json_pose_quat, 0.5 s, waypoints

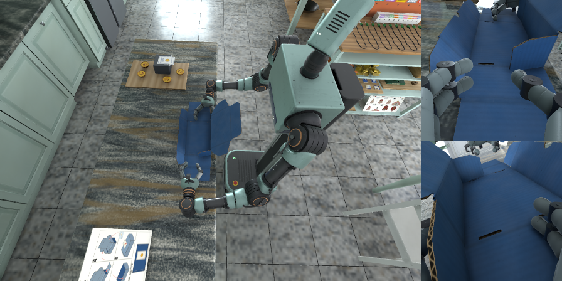R 433 -119 913, 17 97 -18, 96 -20 -20, 93, tips 0 -55 145, 12 55 147, -12 54 147. L 490 204 941, 1 -95 -31, -100 -1 -1, 43, tips 0 31 145, 12 -29 146, -12 -29 147. Base. Camera 411 539 1910, -2 -45 -89, -100 -2 3
{"right": {"position": [0.433, -0.119, 0.913], "rotation": [0.460, -0.636, -0.432, -0.444], "gripper": 0.093, "thumb": [0.000, -0.055, 0.145], "index": [0.012, 0.055, 0.147], "middle": [-0.012, 0.054, 0.147]}, "left": {"position": [0.490, 0.204, 0.941], "rotation": [0.411, 0.574, -0.570, 0.420], "gripper": 0.043, "thumb": [0.000, 0.031, 0.145], "index": [0.012, -0.029, 0.146], "middle": [-0.012, -0.029, 0.147]}, "base": [0.000, 0.000, 0.000]}

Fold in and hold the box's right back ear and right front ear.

{"right": {"position": [0.435, -0.119, 0.900], "rotation": [0.466, -0.649, -0.422, -0.428], "gripper": 0.096, "thumb": [0.000, -0.049, 0.146], "middle": [-0.012, 0.073, 0.143]}, "left": {"position": [0.506, 0.206, 0.941], "rotation": [0.434, 0.614, -0.501, 0.428], "gripper": 0.069, "thumb": [0.000, 0.047, 0.145], "index": [0.012, -0.046, 0.146], "middle": [-0.012, -0.047, 0.147]}}
